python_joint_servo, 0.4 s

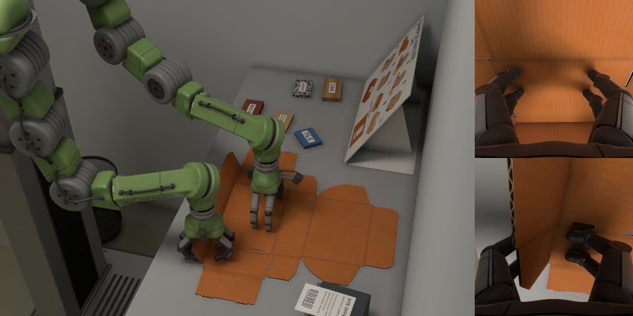R joints -6 4 0 102 130 134 123, 440 -156 0, 0 0 -100, 97 24 0, 34, tips 18 -25 131, 18 25 130, -18 25 130, -18 -25 130. L joints -21 13 42 35 35 -109 146, 547 20 17, 1 0 -100, 0 -100 0, 106, tips 18 61 146, 18 -61 147, -18 -60 146, -18 60 146. Torso joints 729. Base. Camera 876 -1179 1253, -24 72 -65, 96 29 -4
right.servo_j([-0.111, 0.073, -0.002, 1.773, 2.276, 2.342, 2.141])
right.gripper.move(0.034)
right.move_thumb(0.018, -0.025, 0.131)
right.move_index(0.018, 0.025, 0.130)
right.move_middle(-0.018, 0.025, 0.130)
right.move_ring(-0.018, -0.025, 0.130)
left.servo_j([-0.363, 0.218, 0.739, 0.611, 0.610, -1.901, 2.545])
left.gripper.move(0.106)
left.move_thumb(0.018, 0.061, 0.146)
left.move_index(0.018, -0.061, 0.147)
left.move_middle(-0.018, -0.060, 0.146)
left.move_ring(-0.018, 0.060, 0.146)
torso.move(0.729)
base.move(0.000, 0.000, 0.000)

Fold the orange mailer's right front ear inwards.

right.servo_j([-0.110, 0.100, 0.004, 1.742, 2.261, 2.351, 2.091])
right.gripper.move(0.035)
right.move_thumb(0.018, -0.024, 0.131)
right.move_middle(-0.018, 0.025, 0.131)
right.move_ring(-0.018, -0.025, 0.131)
left.servo_j([-0.365, 0.209, 0.701, 0.614, 0.585, -1.849, 2.520])
left.move_middle(-0.018, -0.048, 0.149)
left.move_ring(-0.018, 0.053, 0.149)
torso.move(0.727)
